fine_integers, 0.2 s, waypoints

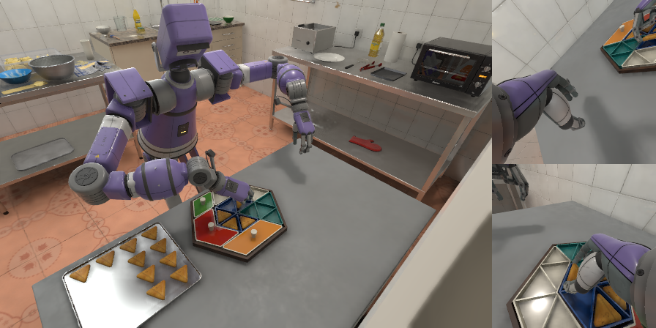R 448 -15 936, -24 38 -89, 85 53 -1, 27, tips 15 16 124, 15 74 125, 6 44 66, -10 42 58. L 439 299 1008, 0 0 -100, -94 35 0, 50, tips 15 -15 125, 24 -79 126, 7 -79 125, -10 -40 66. Base. Camera 949 -449 1602, -58 53 -62, 66 75 2
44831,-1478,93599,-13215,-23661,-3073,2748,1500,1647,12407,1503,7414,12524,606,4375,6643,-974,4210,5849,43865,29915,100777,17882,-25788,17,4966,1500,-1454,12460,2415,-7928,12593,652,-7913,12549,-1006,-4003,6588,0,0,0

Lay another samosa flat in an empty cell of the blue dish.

44831,-1478,92599,-13224,-23662,-3124,1330,1514,2158,12353,1550,6917,12459,604,4375,6688,-971,4164,5886,43793,29943,100897,17883,-25787,24,4940,1509,-1431,12460,2413,-7942,12593,618,-7905,12544,-1010,-4092,6544,24,48,1
